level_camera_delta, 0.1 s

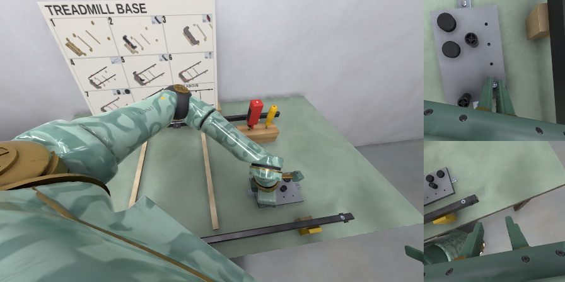R 472 398 9, 2 87 50, 100 -1 -3, 40. L 196 518 169, 28 96 -6, -21 0 -98, 8. Base. Head 32 50. Camera 551, 0 77 64, 100 0 0

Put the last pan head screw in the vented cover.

R500500500 L500484500500500500492 B500500500 E500500
